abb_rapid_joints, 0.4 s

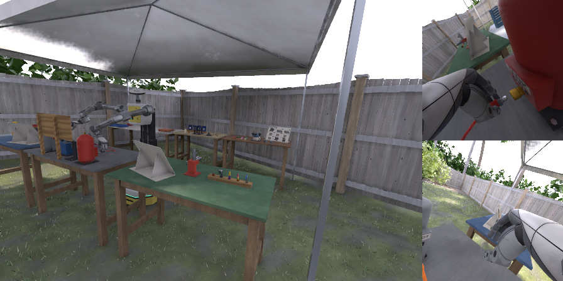R joints 34 95 -54 104 -156 72 -60, 545 -683 232, 35 -32 -88, 27 -86 43, 28, tips 15 29 134, 25 73 135, 7 73 135, -11 44 71. L joints 81 20 -99 55 -108 91 -32, 672 113 83, 9 0 -100, 0 -100 0, 12, tips 16 -35 134, 26 -63 135, 6 -63 134, -11 -47 60. Torso joints 835. Base. Camera 1855 1883 586, -90 -40 -19, -41 91 4
T_ROB_R: MoveAbsJ [33.9,95.3,-53.5,104.4,-156.3,71.7,-59.8], vmax, fine, tool0;
T_ROB_R: g_MoveTo 27.7;
T_ROB_R: Set_thumb [15.0,28.8,133.5];
T_ROB_R: Set_index [25.4,72.6,135.0];
T_ROB_R: Set_middle [7.0,72.8,135.0];
T_ROB_R: Set_ring [-10.6,43.7,71.2];
T_ROB_L: MoveAbsJ [80.8,20.1,-98.6,55.4,-107.7,91.1,-32.2], vmax, fine, tool0;
T_ROB_L: g_MoveTo 12.1;
T_ROB_L: Set_thumb [16.0,-34.9,134.2];
T_ROB_L: Set_index [26.0,-63.1,135.4];
T_ROB_L: Set_middle [6.3,-63.4,134.5];
T_ROB_L: Set_ring [-10.6,-46.8,60.2];
Set_torso [835.4];
Set_base [0.0,0.0,0.0];

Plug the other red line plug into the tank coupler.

T_ROB_R: MoveAbsJ [33.9,95.3,-53.5,104.4,-156.4,71.8,-59.7], vmax, fine, tool0;
T_ROB_R: g_MoveTo 28.1;
T_ROB_R: Set_thumb [15.4,29.0,133.3];
T_ROB_R: Set_middle [7.0,72.7,135.0];
T_ROB_R: Set_ring [-10.6,43.7,71.3];
T_ROB_L: MoveAbsJ [80.5,17.9,-98.0,49.5,-106.8,91.3,-36.6], vmax, fine, tool0;
T_ROB_L: g_MoveTo 0.0;
T_ROB_L: Set_thumb [17.0,-62.9,123.1];
T_ROB_L: Set_index [23.6,-51.2,130.8];
T_ROB_L: Set_middle [5.9,-52.0,129.2];
T_ROB_L: Set_ring [-10.6,-46.1,60.6];
Set_base [0.2,0.0,0.0];
